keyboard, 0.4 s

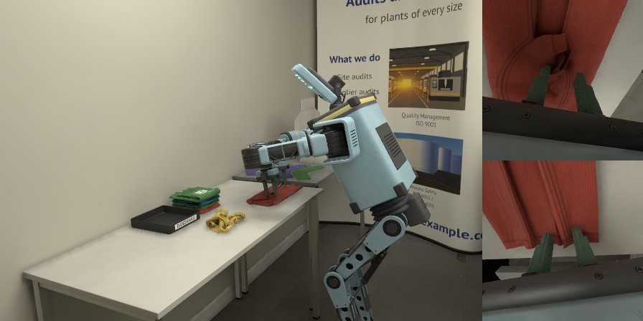R 206 589 2301, 17 98 -10, -86 20 48, 30. L 129 580 2059, 18 98 -10, 85 -21 -49, 36. Base. Camera 616, -1 19 98, 100 4 0

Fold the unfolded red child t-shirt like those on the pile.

R> d29 s17 L> d38 r1 s21
